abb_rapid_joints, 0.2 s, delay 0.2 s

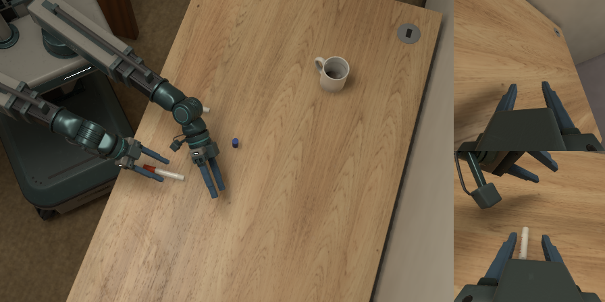R joints -37 22 55 13 -41 -17, 554 254 67, 52 58 -63, 74 -67 0, 44. L joints 26 21 62 38 -42 9, 687 368 92, 85 -5 -53, 40 -59 70, 44. Torso joints 459. Camera 1171 187 1807, -32 14 -94, 44 90 -2
T_ROB_R: MoveAbsJ [-36.9,21.6,54.6,13.5,-40.6,-17.4], vmax, fine, tool0;
T_ROB_R: g_MoveTo 44.0;
T_ROB_L: MoveAbsJ [25.8,20.6,61.9,38.2,-42.3,9.2], vmax, fine, tool0;
T_ROB_L: g_MoveTo 44.0;
Set_torso [459.4];

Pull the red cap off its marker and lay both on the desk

T_ROB_R: MoveAbsJ [-36.9,21.6,54.7,13.4,-40.6,-17.4], vmax, fine, tool0;
Set_torso [450.4];
